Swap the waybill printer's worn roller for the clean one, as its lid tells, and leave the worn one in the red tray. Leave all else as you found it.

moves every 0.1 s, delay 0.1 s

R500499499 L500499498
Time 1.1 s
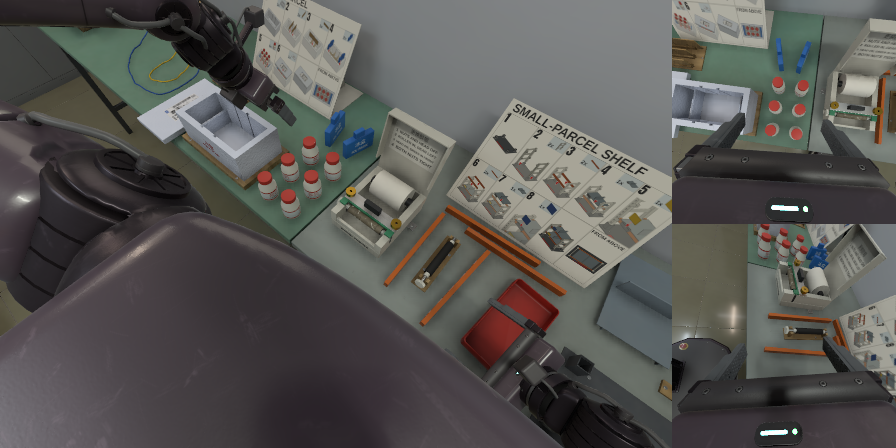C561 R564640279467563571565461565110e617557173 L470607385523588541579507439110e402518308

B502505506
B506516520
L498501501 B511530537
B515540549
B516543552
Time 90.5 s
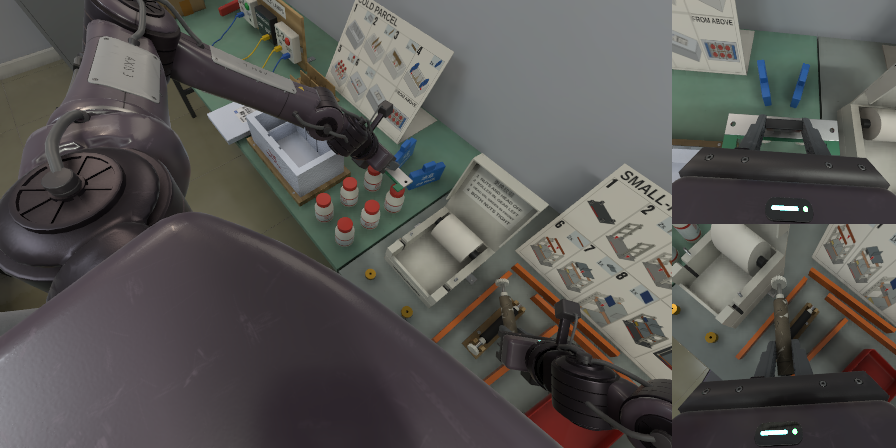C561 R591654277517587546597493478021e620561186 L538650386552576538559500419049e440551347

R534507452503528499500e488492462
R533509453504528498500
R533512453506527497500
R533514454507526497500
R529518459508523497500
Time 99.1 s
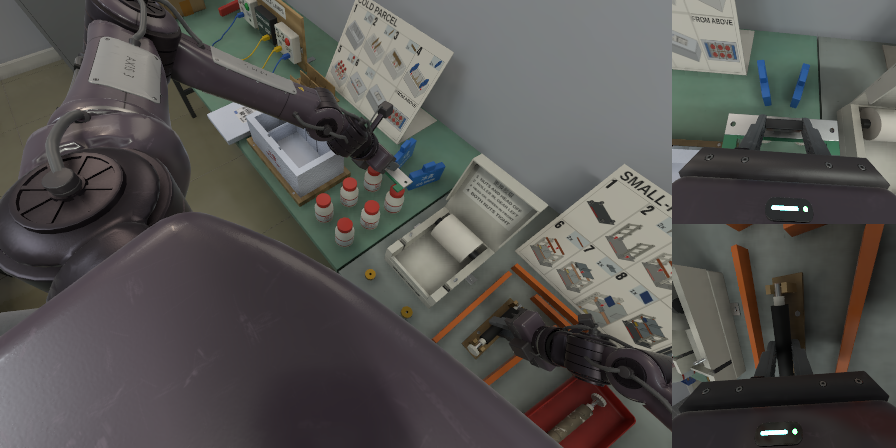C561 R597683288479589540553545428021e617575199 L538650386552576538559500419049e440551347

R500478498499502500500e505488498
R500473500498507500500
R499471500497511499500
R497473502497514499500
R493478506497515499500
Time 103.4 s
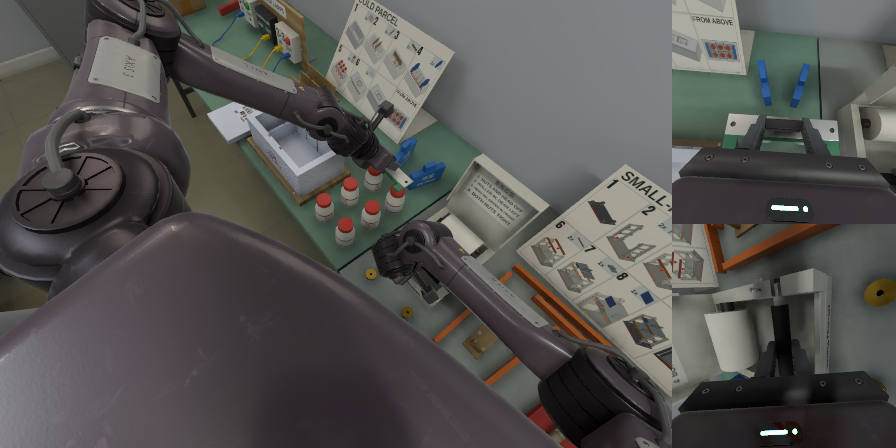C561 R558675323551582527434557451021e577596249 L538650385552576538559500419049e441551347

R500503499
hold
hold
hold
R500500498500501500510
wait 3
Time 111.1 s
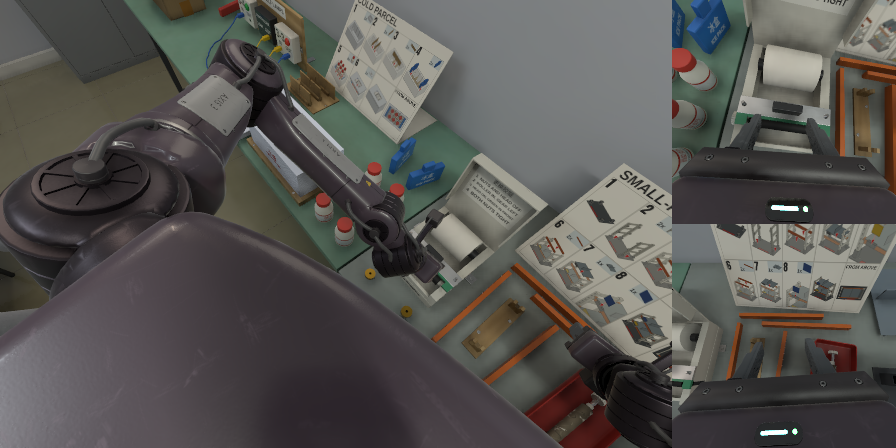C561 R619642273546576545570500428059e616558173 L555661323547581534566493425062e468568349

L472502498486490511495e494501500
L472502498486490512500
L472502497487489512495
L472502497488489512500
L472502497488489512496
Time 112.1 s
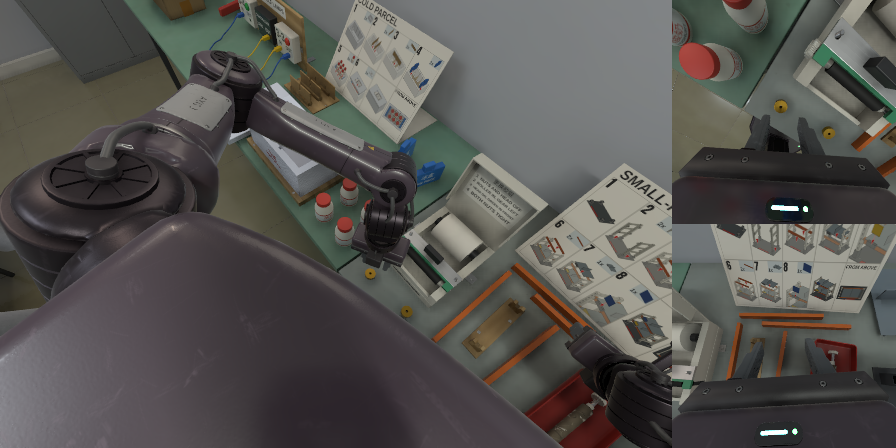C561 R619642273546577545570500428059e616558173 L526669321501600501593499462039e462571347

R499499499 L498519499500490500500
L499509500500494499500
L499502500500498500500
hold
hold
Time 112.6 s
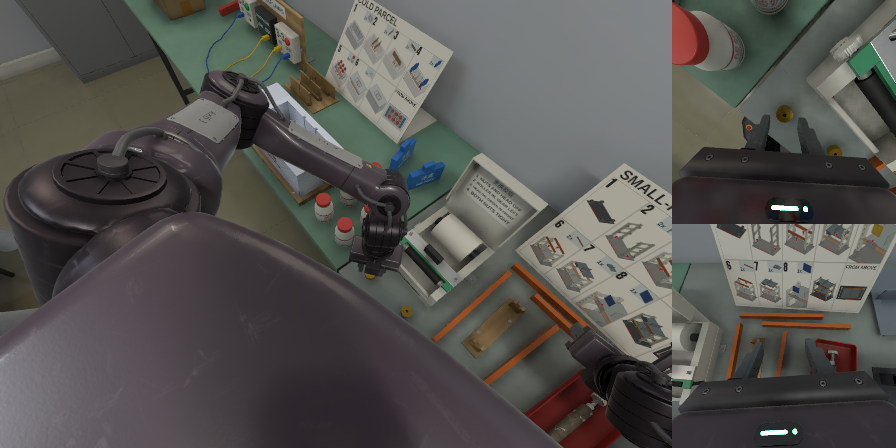C561 R619642273546577545570500428059e616558173 L525679321500600500597500476039e463576345

L500504500
L500509500500500499500
L499514499
L499517500
L500515500
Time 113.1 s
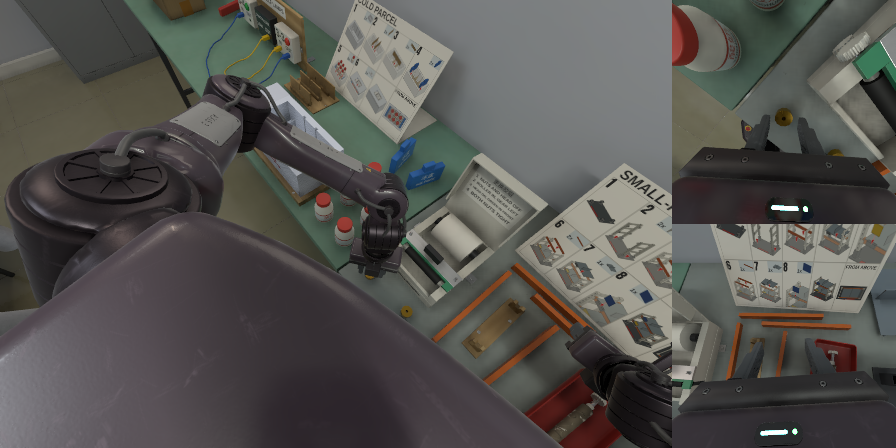C561 R619642273546577545570500428059e616558173 L525683321500600500597500476039e464578345

L499510500
L499504500
L499501500
hold
L499499499501500500461
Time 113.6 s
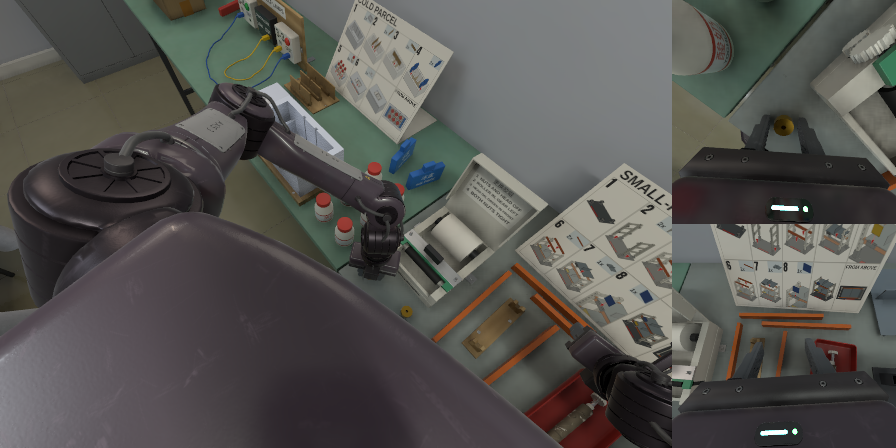C561 R619642273546577545570500428059e616558173 L526688321500600500597500476039e465580344

hold
hold
hold
hold
hold
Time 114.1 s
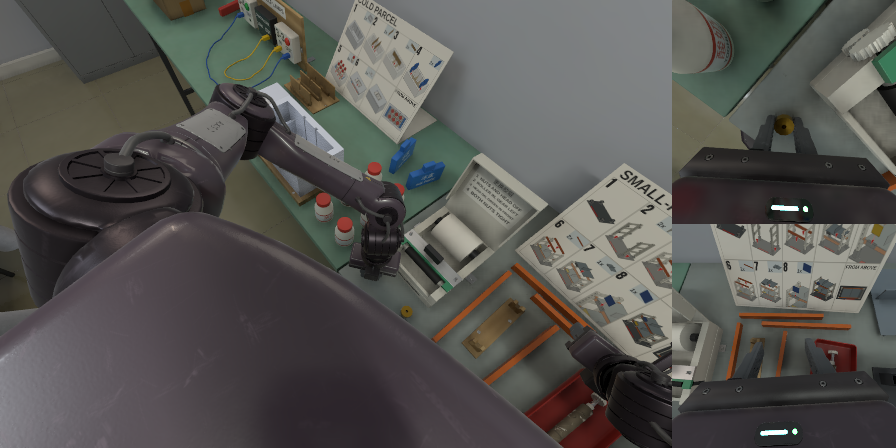C561 R619642273546577545570500428059e616558173 L526688321500600501597500476026e465580344

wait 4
L499492500e501494503
L499482500499496499500
L499469500499477500500
L499458499499457500500
L504453498500448500500
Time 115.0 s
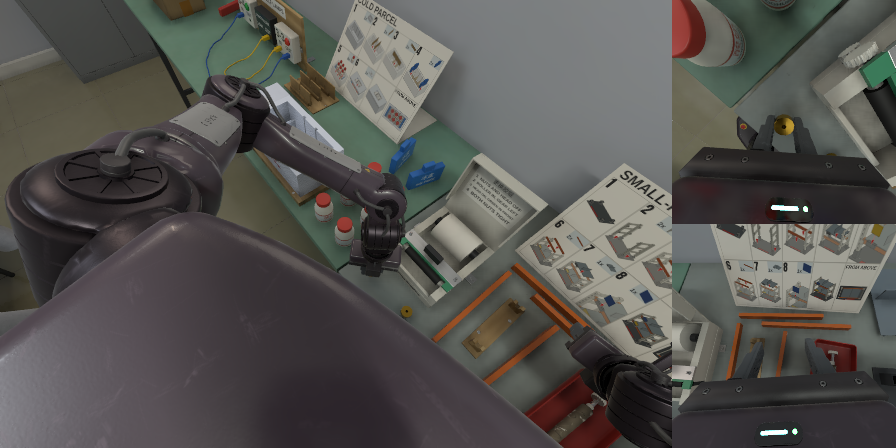C561 R619642273546577545570500428059e616558173 L525683321501600500599499483026e463577345

L510455498500446501500e508490504
L525467495499446501500e531484506
L541481491499446500500e550477506
L548490490499446501500e558476501
L549494490500445501500e558481493
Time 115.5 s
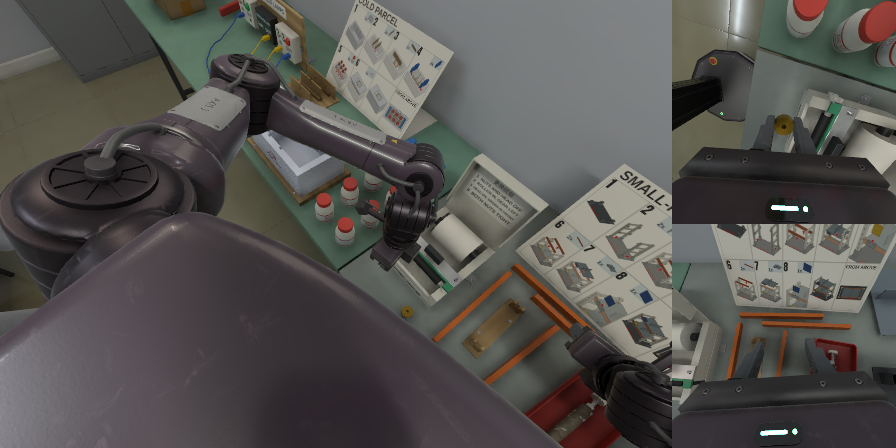C561 R619642273546577545570500428059e617558173 L537661319501600499559500580026e473570348

L548497490500445500500e552489487
L547497490500446499500e546495483
L545496491500446499500e542503479
L542498491500446500500e535509477
L530505493500446500500
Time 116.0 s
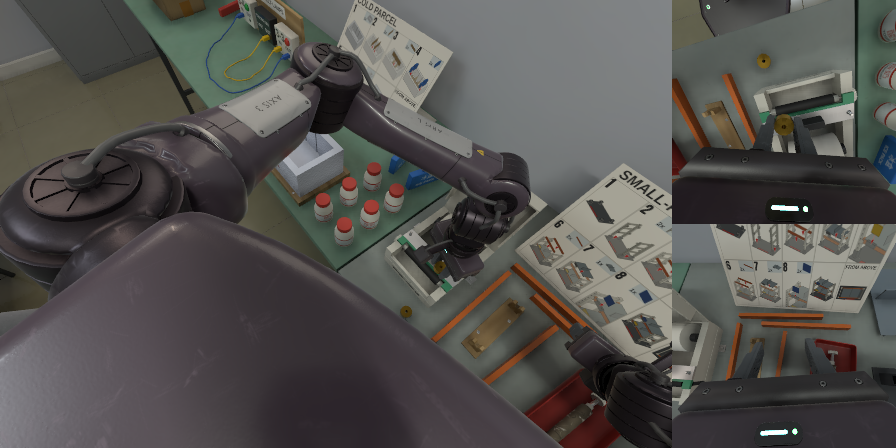C561 R619642273546577545570500428059e616558173 L564659314500600500460500592026e500564340

L516510496500450500500
L505512499500469499500
L499510500
L498506500
L498501500500500500500
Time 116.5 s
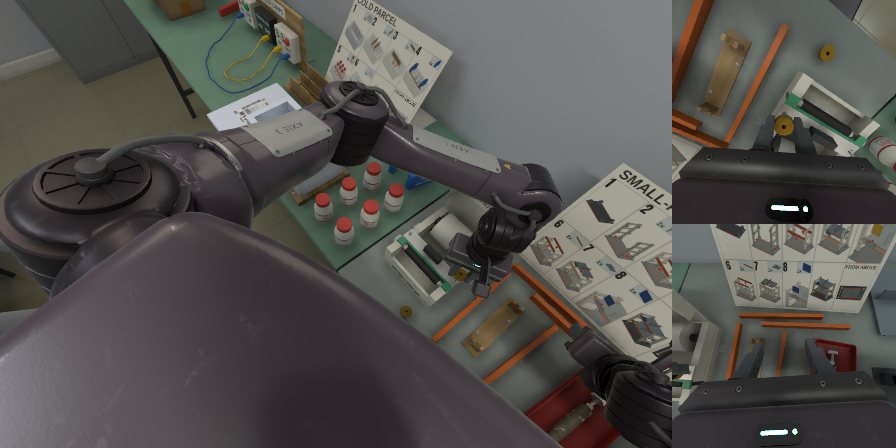C561 R618642273546577545570500428059e616558173 L573664312500600500411500545026e506572333

hold
L499499500
hold
L498502500
L499505500
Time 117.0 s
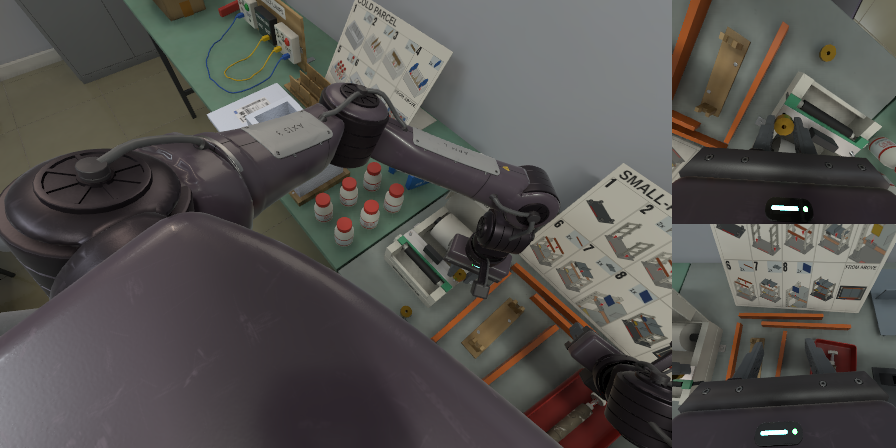C561 R619642273546577545570500428059e616558173 L573665312500600500411500545026e506572333

L499507500
L499506499
L499505499
L498505500
hold
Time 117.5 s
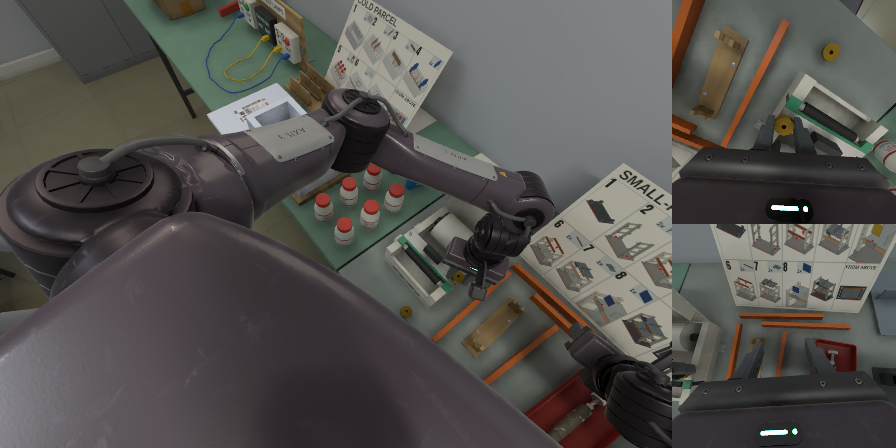C561 R619642273546577545570500428059e616558173 L573668312500600500411500545026e507574332

hold
hold
L499502500500524500500
L499502500500549500500e508486500
L499502500500557499500
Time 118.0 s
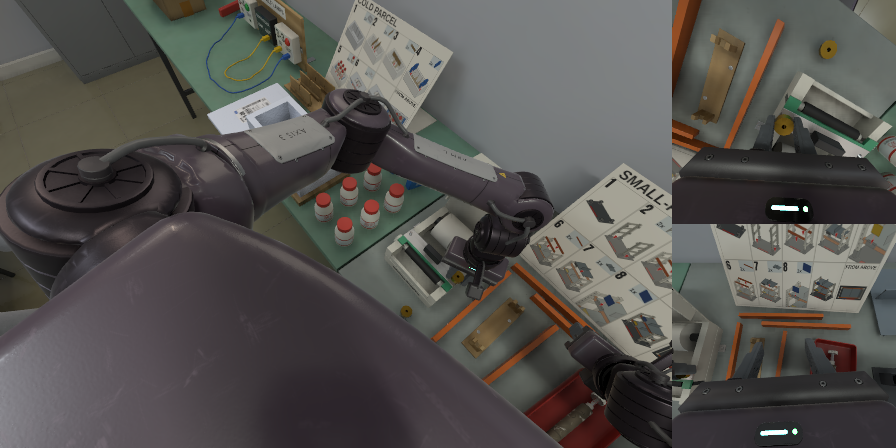C561 R619642273546577545570500428059e616559174 L574668312500600500418500558025e508573332

L499502500500558500500
L499502500500559500500e510484498
L499502500500559499500
L499502500500559499500
L499502500500559499500e510484496
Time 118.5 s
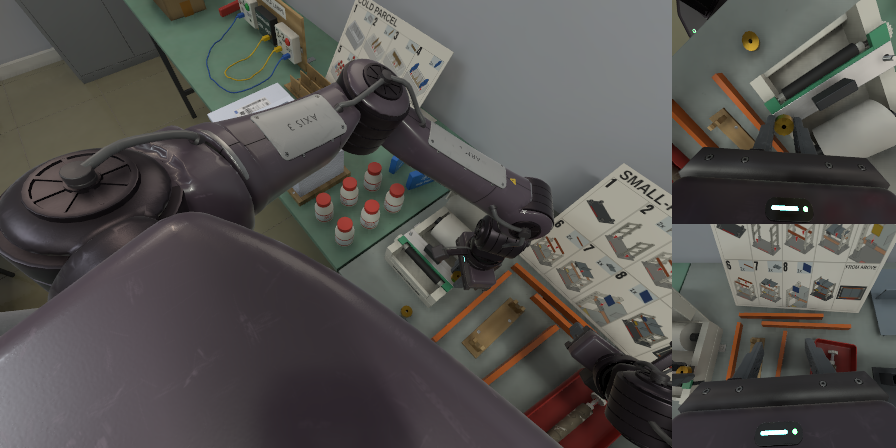C561 R619642273546577545570500428059e616559174 L574668312500600500515500599025e512563332

L499502500500559499500
L499502500500558499500
L499502500500558500500e511483492
L499502500500559500500
L499502500500559499500e509488493
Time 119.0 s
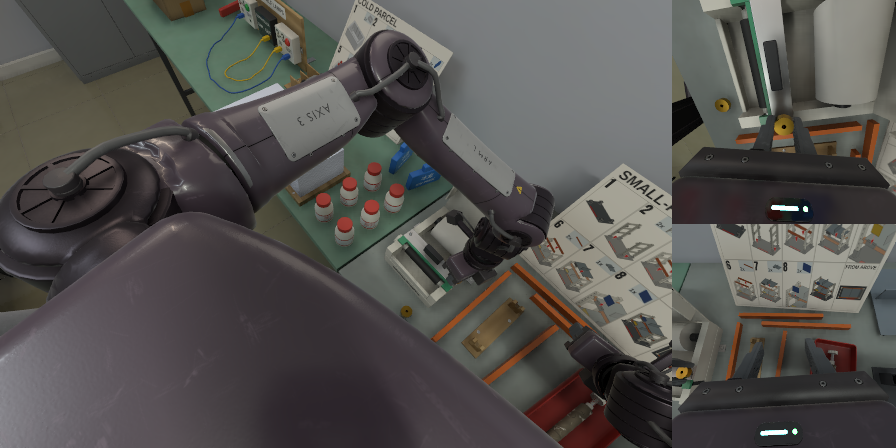C561 R619642273546577545570500428059e616559174 L574668312500600500595500530025e517554330

L499502500500559499500e503497497
L499502500500559500500e501503498
L499502500500558499500e501502499
L499502500500558499500e501502499
L499502500500559500500e501503498
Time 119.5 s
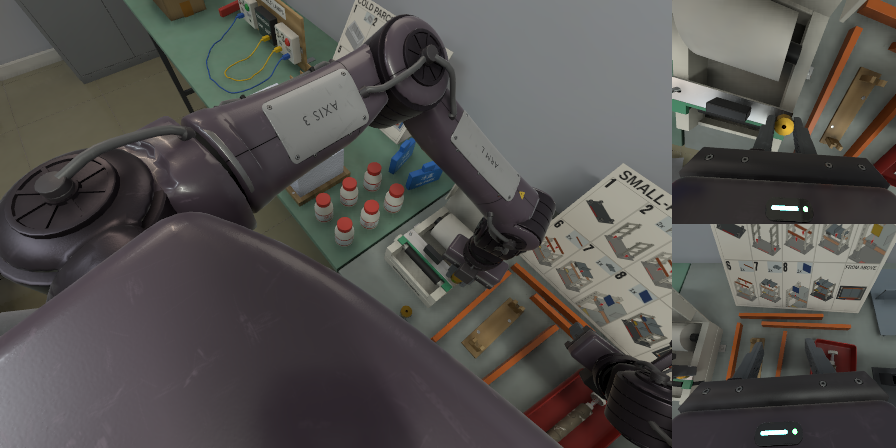C561 R619642273546577545570500428059e616559174 L574668312500600500569500427025e519550329

L499502500500559500500e500505499
L499502500500558499500e500504500
L499502500500558499500e501501499
L499502500500559500500e501502498
L499502500500559500500e500504499
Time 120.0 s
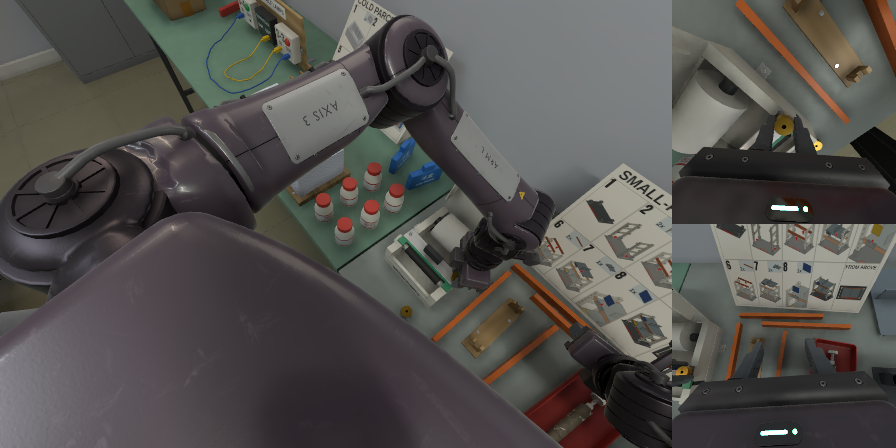C561 R619642273546577545570500428059e616559174 L574668312500600500465500406025e519550328

L499502500500555500513e499503499
L499502500500534500500
hold
hold
hold
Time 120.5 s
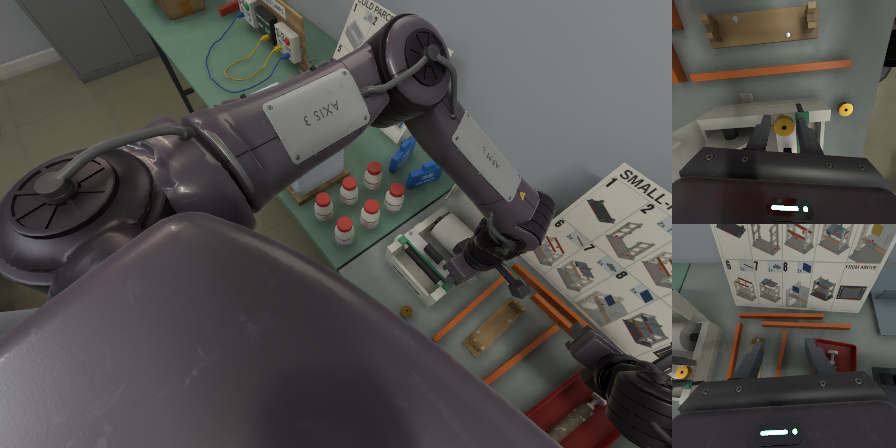C561 R619642273546577545570500428059e616558173 L574669312500600500411500455038e519550328

L497499500
hold
hold
hold
hold
hold
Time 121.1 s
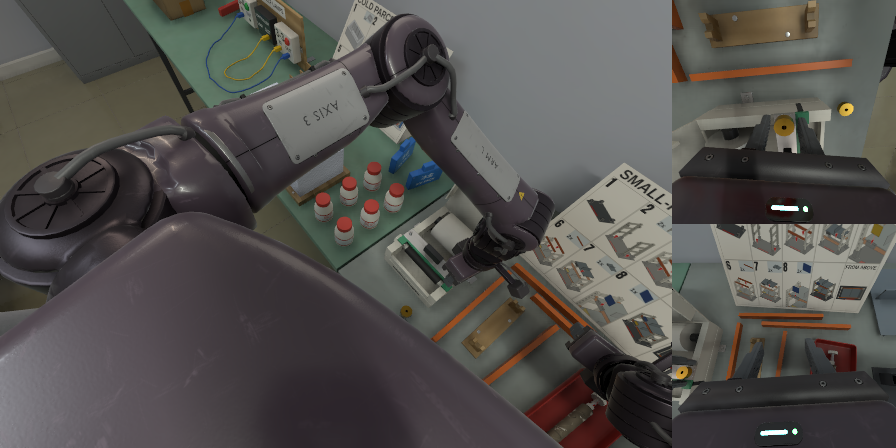C561 R619642273546577545570500428059e616558173 L573669312500600500411500455038e518550328

L499499499500476500500
L499499499500451500500
L498500500500443500500
L498500501500442499500
L498499500500442499500
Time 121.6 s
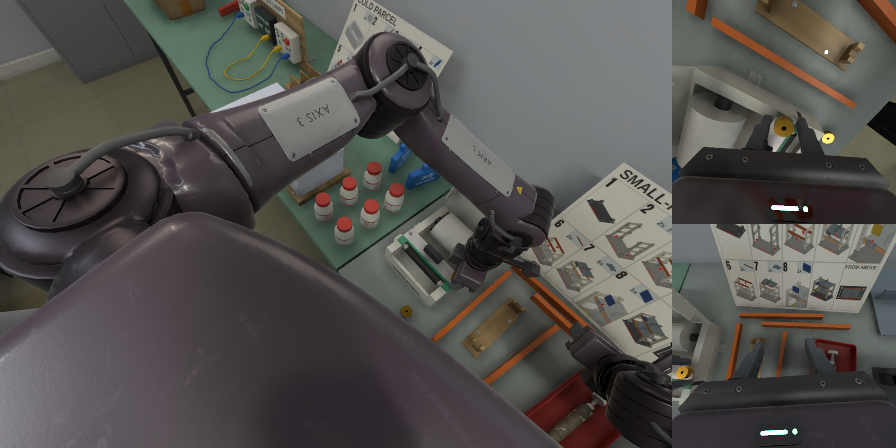C561 R618642273546577545570500428059e616558173 L573669312500600500461500408038e515556330

L498499500500443500500
L498500500500443500500
L499500499500442500500
L499499500500442500500
L498499500500443500500
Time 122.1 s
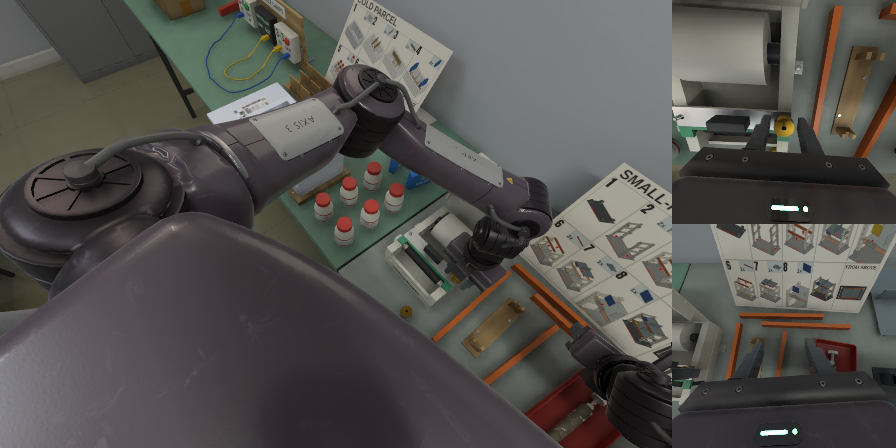C561 R619642273546577545570500428059e616558173 L573669312500600500566500425038e510566332

L498500500500443500500
L498500500500442500500e497512496
L498499499500442500500
L499499499500442500500
L499500500500442500500
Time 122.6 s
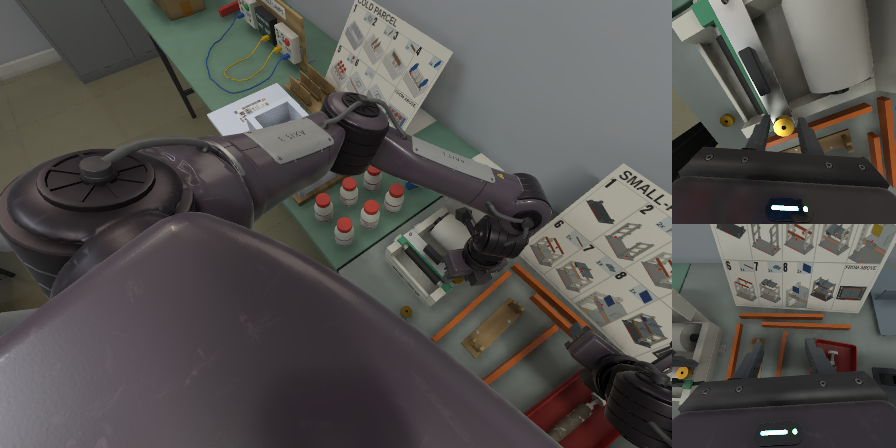C561 R619642273546576545570500428059e616558173 L573669312500600500599500515038e507574331

L499499500500443500500e498507497
L498499500500443500500e501502498
L499499500500442500500e502499499
L499499499500442500500e503500498
L499499499500442500500e501501498
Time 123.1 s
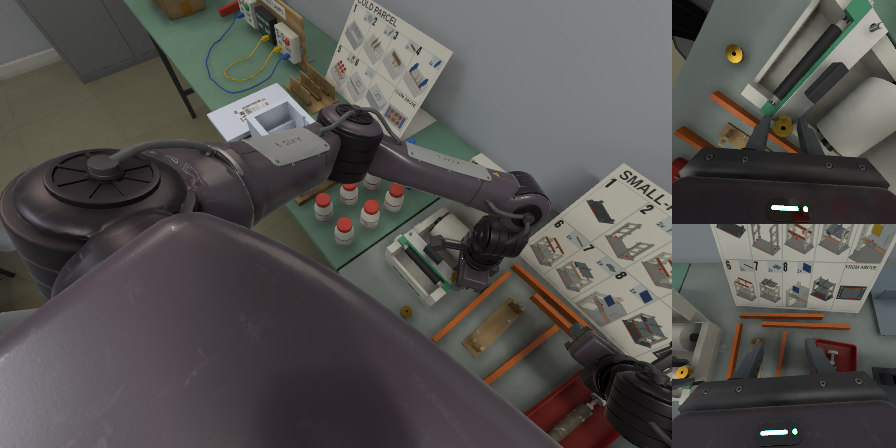C561 R619642273546577545570500428059e616558173 L573669312500600500519500598038e505578330

L498499500500442500500e501499499
L498499500500442500500
L499499500500442500500e498509496
L498500499500446500462
L499499500500467500500
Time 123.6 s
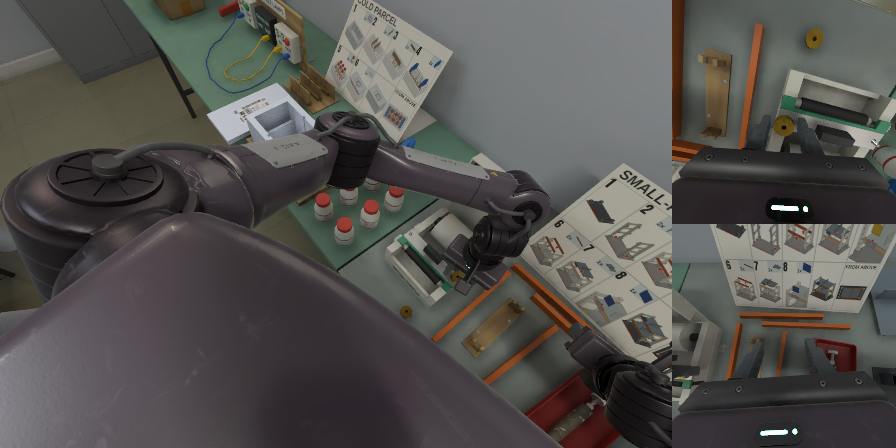C561 R619642273546577545570500428059e616558173 L573669312500600500421500561038e505580330

hold
L499499500500499499500
hold
hold
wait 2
L498499499500504500500
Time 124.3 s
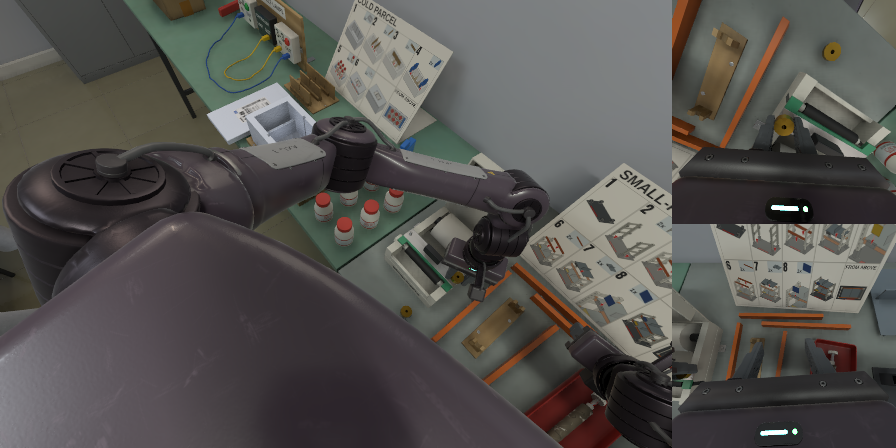C561 R619642273546577545570500428059e616558173 L573669312500600500411500545026e504582329

L498499499500525500500
L498499499500547500500
L498499499500556500500e507485504
L498499500500557500500
L498499500500558500500
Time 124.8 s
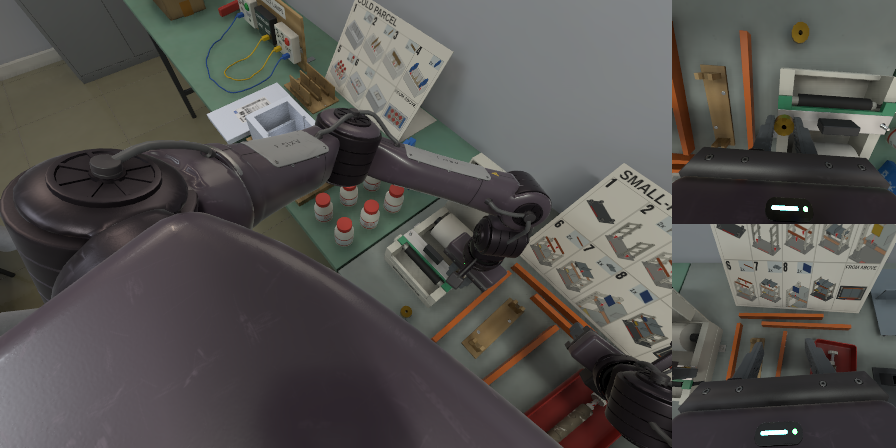C561 R619642273546577545570500428059e616558173 L573669312500600500442500581026e505578330

L498499500500558500500
L498499500500558500500e508484501
L498499500500558500500
L498499500500558500500
L498499500500557500500
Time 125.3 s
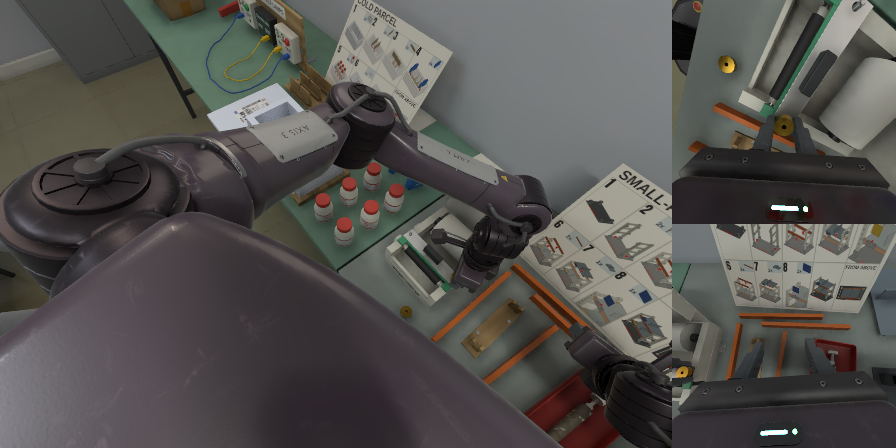C561 R619642273546577545570500428059e616559173 L573669312500600500557500582026e508571332

L498499501500557500500e509484499
L498499501500558500500
L499499501501558500500
L499499501501558500500e510482495
L499499501500558499500
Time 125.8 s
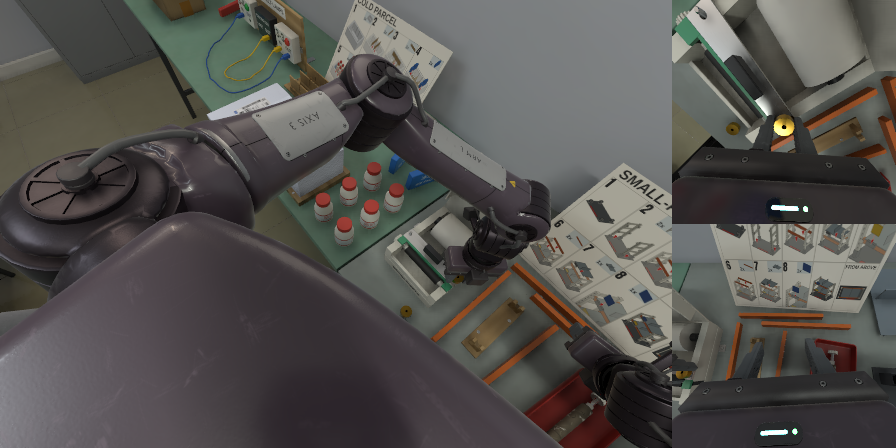C561 R619642273546577545570500428059e616559174 L573669312500600500599500485026e512562332

L499499501500557499500
L499499501501558499500e513481492
L499499501500558499500
L499499500500557500500e507489493
L499499500501558500500e504499496
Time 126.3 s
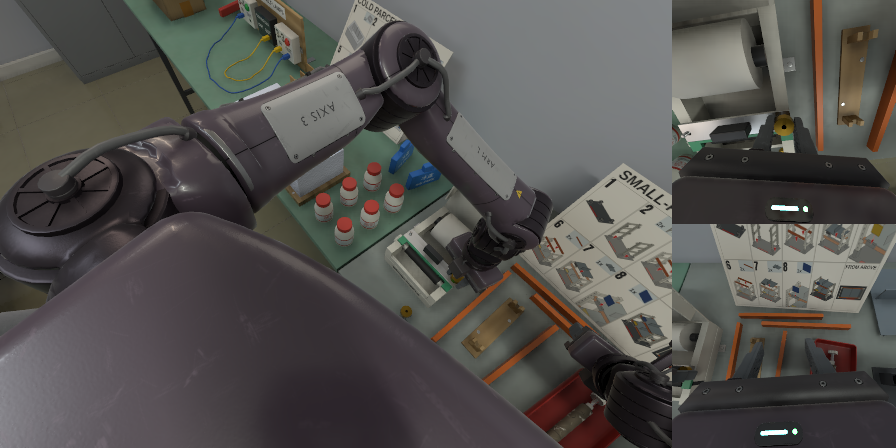C561 R619642273546577545570500428059e616559174 L573669312500600499530499404026e518551329

L499499500500558499500e502501499
L499499500500558499500e502501499
L499499500500558499500e502502499
L499499500500553500512e502502498
L499499500500533500500
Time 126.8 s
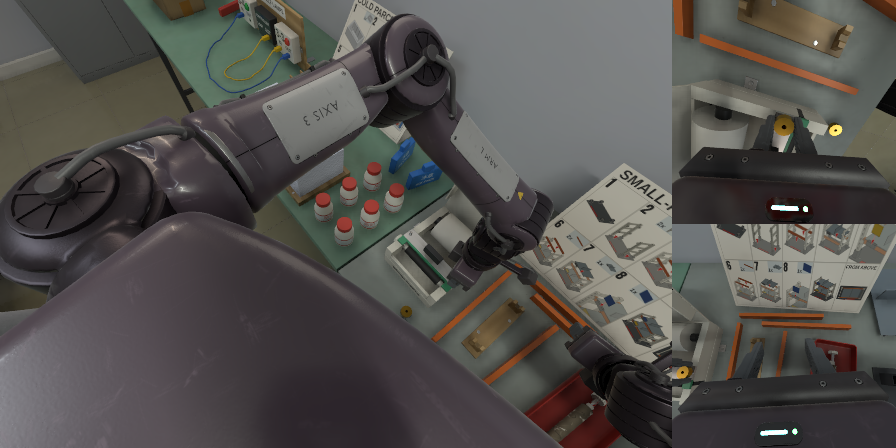C561 R619642273546576545570500428059e616558173 L573669312500600500427500431026e518550328

hold
hold
L499500500500500499500
hold
L498499500500500500500
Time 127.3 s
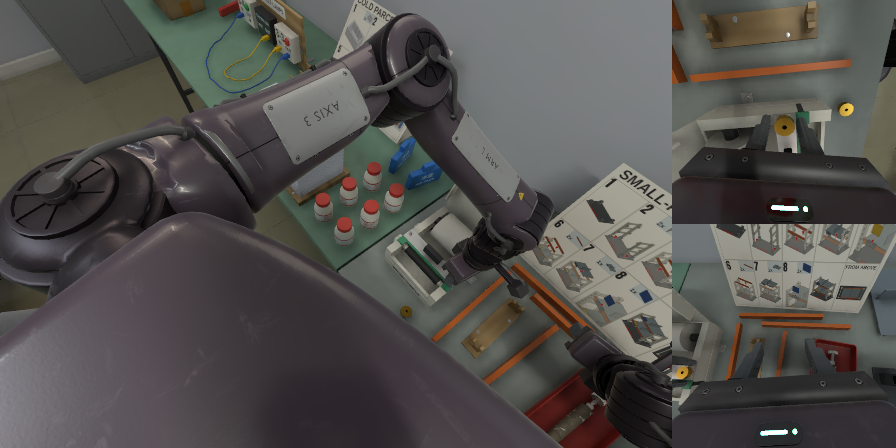C561 R619642273546577545570500428059e616558173 L573669312500600500411500455038e519550328

L498499499
hold
hold
hold
L499499500500475500500
L499499500500450500500
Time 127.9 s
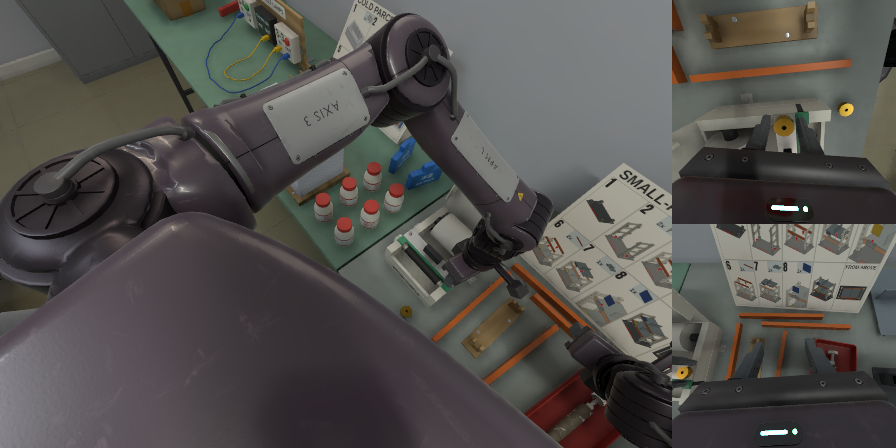C561 R619642273546577545570500428059e616558173 L573669312500600500413500451038e519550328

L498500500500443500500
L498499500500443500500
L498499500500443500500
L498499500500442500500
L498500499500442500500
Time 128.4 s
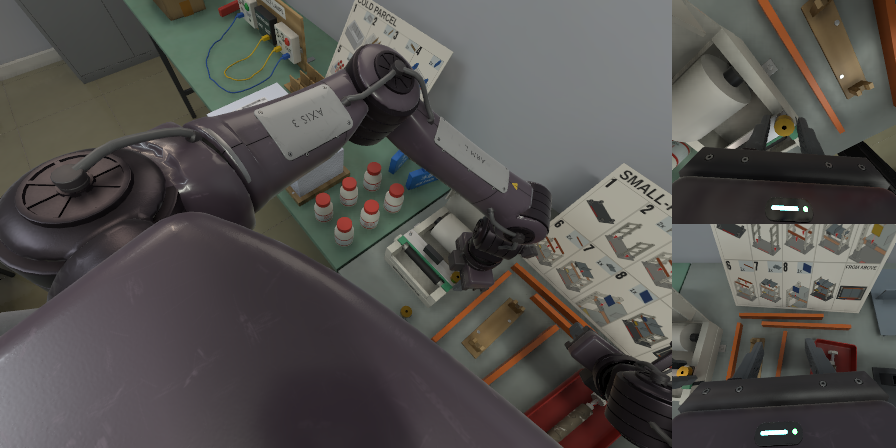C561 R619642273546577545570500428059e616558173 L573669312500600500504500400038e513560332

L499500499500442500500
L499499500500443500500
L498499500500443500500
L498499500500442500500
L499499500500442500500
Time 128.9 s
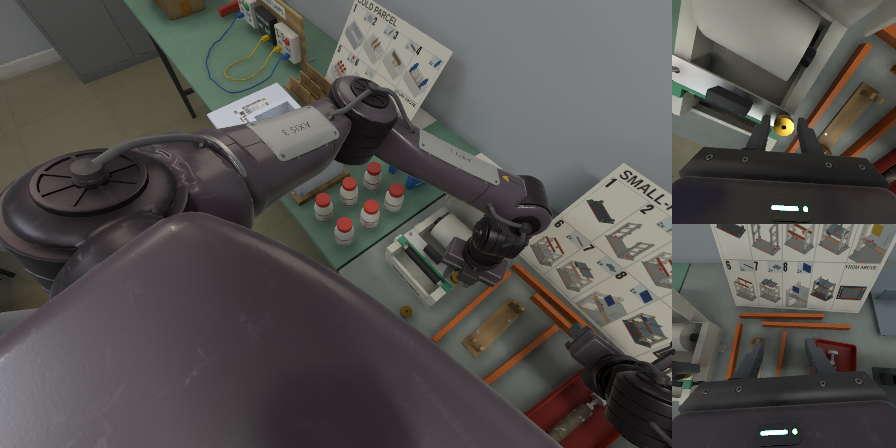C561 R619642273546577545570500428059e616558173 L573669312500600500592500460038e508570332

L499499500500443500500
L499500499500442500500e498511495
L498500499500442500500
L499499499500443500500e500507496
L498499500500443500500e501505497
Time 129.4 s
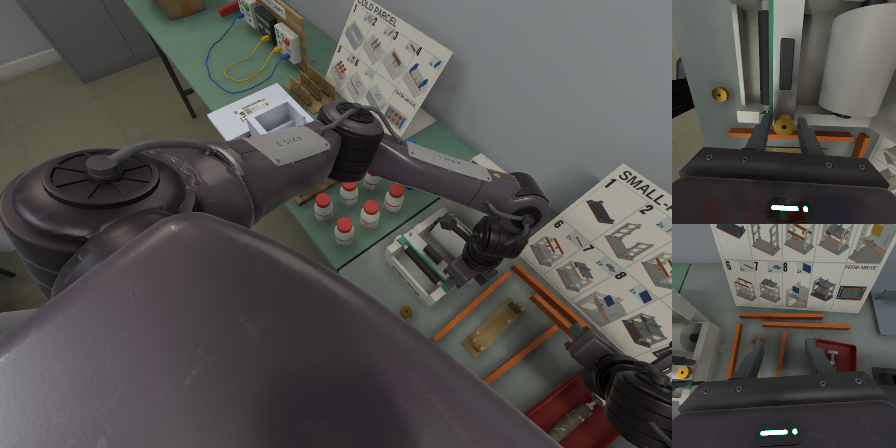C561 R619642273546577545570500428059e616559173 L573669312500600500583500556038e505578331

L499498500500442500500e502501498
L498499500500442500500e503499499
L499499500500442500500e502499499
L499499499500442500500e502498499
L499499499500442500500
